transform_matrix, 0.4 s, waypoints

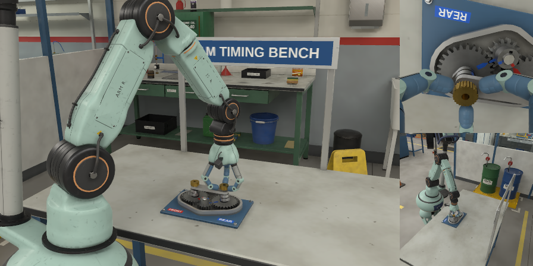R 399 -106 71, 0 0 -100, 12 99 0, 33, tips 0 -25 133, 21 12 133, -21 12 132. Base. Camera -507 -695 581, 77 57 -29, 59 -80 -2
matrix: -0.993 0.115 -0.002 0.399 0.115 0.993 -0.001 -0.106 0.002 -0.001 -1.000 0.071; gripper: 0.033; thumb: 0.000 -0.025 0.133; index: 0.021 0.012 0.133; middle: -0.021 0.012 0.132
base: 0.000 0.000 0.000

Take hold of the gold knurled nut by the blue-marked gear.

matrix: -0.683 -0.730 -0.002 0.399 -0.730 0.683 -0.001 -0.106 0.002 0.000 -1.000 0.070; middle: -0.020 0.011 0.132
